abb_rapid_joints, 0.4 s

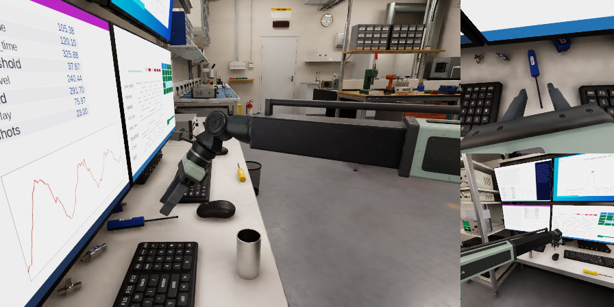R joints 77 274 27 -64 -49, 362 -858 53, 50 -33 -80, -55 -83 1, 49. Torso joints 508. Camera 701 -309 387, -70 -65 -29, -68 74 -1
MoveAbsJ [76.5,274.0,26.8,-63.8,-49.4], vmax, fine, tool0;
g_MoveTo 48.7;
Set_torso [508.3];

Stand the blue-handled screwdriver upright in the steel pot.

MoveAbsJ [76.1,278.1,24.8,-64.8,-48.4], vmax, fine, tool0;
